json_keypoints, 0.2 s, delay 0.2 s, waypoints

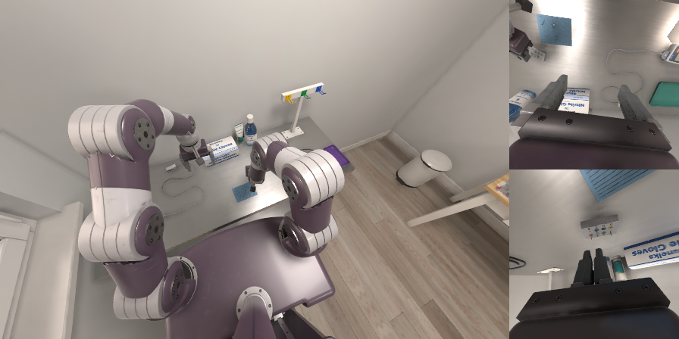R 489 -193 61, 65 -19 -74, 28 96 0, 9. L 463 57 253, 0 0 -100, 0 100 0, 94. Camera 8 -23 857, 50 -18 -85, -33 -94 0
{"right": {"points": [411.0, -170.4, 149.1, 485.1, -206.7, 60.8, 493.1, -179.0, 60.8]}, "left": {"points": [462.9, 56.8, 372.9, 462.7, 114.0, 253.0, 462.7, 0.0, 252.8]}}

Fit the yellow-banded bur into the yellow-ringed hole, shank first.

{"right": {"points": [411.5, -170.8, 138.4, 484.9, -206.9, 49.4, 493.0, -178.6, 49.4]}, "left": {"points": [462.6, 56.1, 372.7, 462.5, 113.2, 252.8, 462.4, -0.8, 252.7]}}
